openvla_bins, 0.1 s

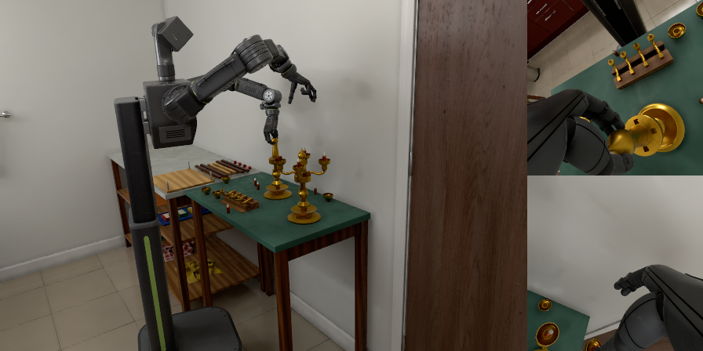R 152 -301 1678, 6 96 29, 95 -14 28, 81, tips 13 -11 103, 20 89 104, 5 90 105, -8 34 56, -18 33 50. L 49 -167 1966, 37 75 55, 49 -66 57, 26, tips 12 -19 104, 20 -58 105, 5 -58 105, -8 -36 47, -18 -35 43. Base. Camera 695, -6 -95 -29

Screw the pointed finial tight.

128 128 128 128 128 128 255 128 128 128 128 128 128 128 128 128 128 128 128 128 128 128 128 128 128 131 167 140 36 128 128 128 128 128 128 128 128 128 128 128 128 128 128 128 128 128 128
